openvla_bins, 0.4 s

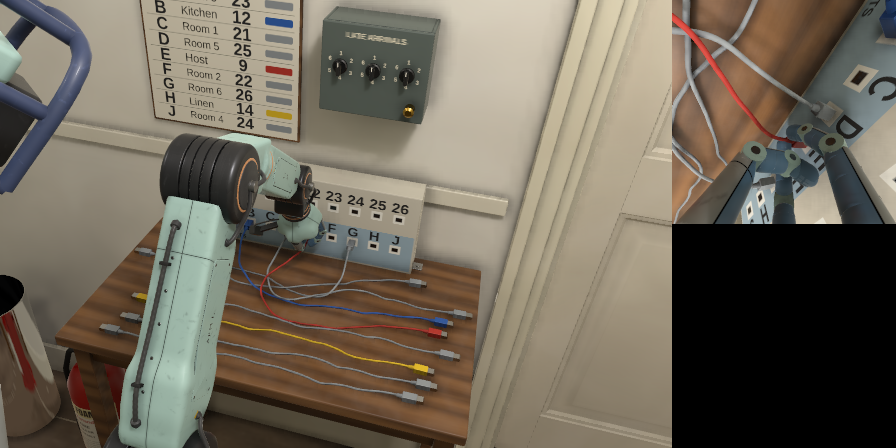R -67 42 1303, 8 47 88, 24 -87 44, 16, tips 0 26 107, 9 6 147, -10 6 148. Base. Camera 843, 6 -82 -57

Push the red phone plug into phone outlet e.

128 128 127 128 128 128 49 128 128 128 135 124 127 122 122 127 128 128 128
